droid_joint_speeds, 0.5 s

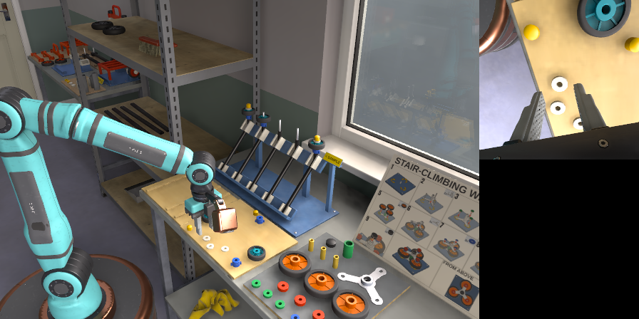R joints -44 -8 123 0 64 54, 405 332 56, 0 0 -100, 17 98 0, 38. Base. Camera 1237 -387 924, -60 63 -49, 74 68 -2

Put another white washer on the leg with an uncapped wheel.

[0.00, 0.04, 0.07, 0.00, -0.11, 0.00, 0.66, 0.000, 0.000, 0.000]
